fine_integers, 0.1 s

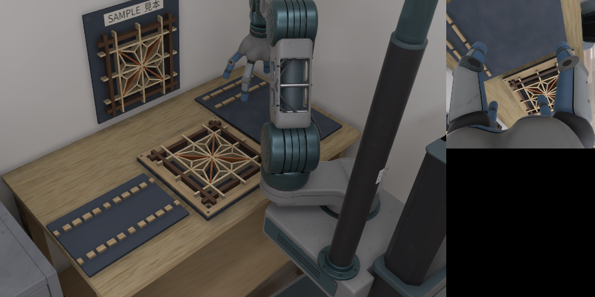R 501 -67 979, 0 0 -100, -44 90 0, 145, tips 0 -93 158, 94 0 158, 0 71 163, -93 0 157. Base. Camera -408 785 1759, 59 -49 -64, -60 -80 5
50143,-6674,97932,-7124,30561,55,14538,0,-9319,15764,9355,0,15756,0,7119,16343,-9345,0,15731,0,0,0

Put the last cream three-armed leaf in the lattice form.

50142,-6674,97931,-7125,30562,57,15948,0,-9279,15832,9375,0,15785,0,8719,15943,-9401,0,15736,6,2,-3
